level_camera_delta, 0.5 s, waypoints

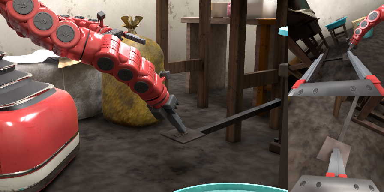R 109 348 1091, 49 76 43, 77 -15 -62, 0. L -40 118 1317, 69 20 -70, -72 28 -63, 80. Camera 491, 0 22 98, 100 1 0

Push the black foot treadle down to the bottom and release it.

R501502500501500500505 L500500500500500500500
